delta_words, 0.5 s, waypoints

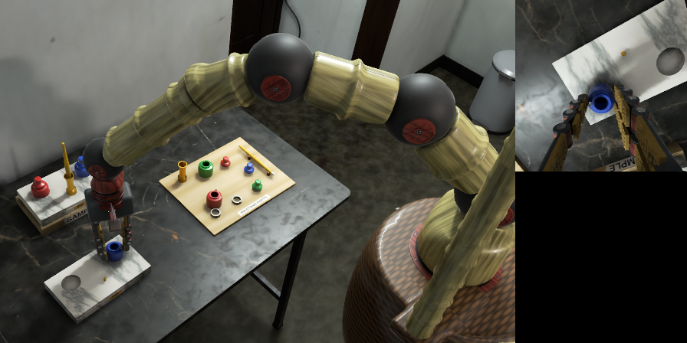R -211 1090 801, 0 100 0, -93 0 -36, 39. Base. Camera 1899, 8 71 70, 99 -11 0

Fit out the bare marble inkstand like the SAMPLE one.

R down 4 tipaway 0 open 11 B500500500
